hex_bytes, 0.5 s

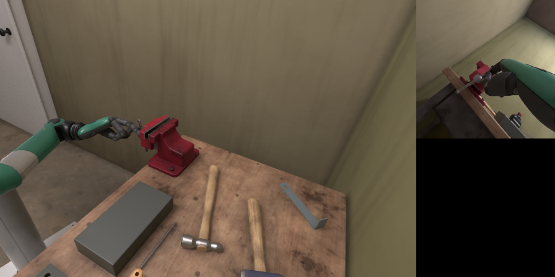R -250 519 708, 82 49 -30, 55 -81 19, 0, tips 45 96 117, 34 111 155, 7 50 80. Camera 1454, 5 55 83, 100 -8 0

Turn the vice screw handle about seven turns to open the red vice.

ADE5DE9E2800800800FFF80080080081C8AC7C5800800800
